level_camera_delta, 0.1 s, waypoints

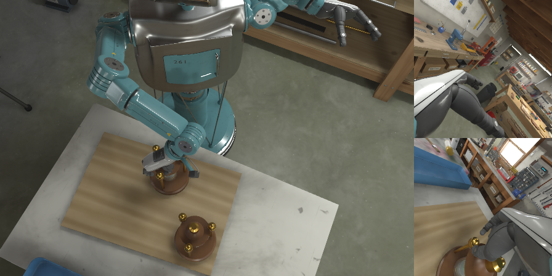R -142 1252 455, 0 100 0, -99 0 -11, 18, tips 15 24 124, 15 69 125, 7 43 74. L 410 937 720, 37 15 -92, -89 -23 -40, 96, tips 15 12 123, 21 -106 124, 4 -106 125. Camera 1437, 0 91 42, 100 0 0

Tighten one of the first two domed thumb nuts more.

R500516500500493500501t500500500i500500500m500500500 L500500500500498500500
